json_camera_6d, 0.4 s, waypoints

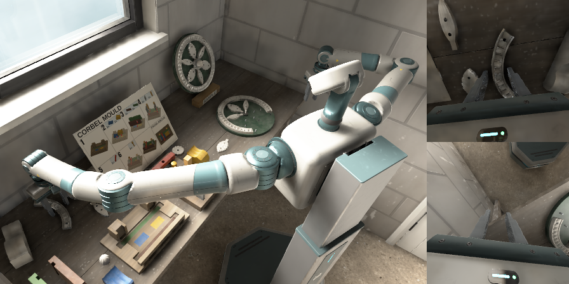R 517 -236 1732, -7 70 71, -96 14 -23, 41. L -594 250 1249, -7 70 71, -57 56 -61, 53. Base. Camera 1116, 7 -70 -71
{"right": {"position": [0.517, -0.236, 1.732], "rotation": [0.259, 0.701, -0.664, -0.963, 0.136, -0.232], "gripper": 0.041}, "left": {"position": [-0.594, 0.250, 1.249], "rotation": [0.820, 0.443, -0.362, -0.568, 0.557, -0.606], "gripper": 0.053}, "base": [0.000, 0.000, 0.000]}

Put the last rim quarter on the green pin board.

{"right": {"position": [0.517, -0.236, 1.733], "rotation": [0.266, 0.699, -0.664, -0.962, 0.145, -0.232], "gripper": 0.041}, "left": {"position": [-0.595, 0.250, 1.249], "rotation": [0.825, 0.438, -0.357, -0.561, 0.560, -0.610], "gripper": 0.000}, "base": [0.000, 0.000, 0.000]}
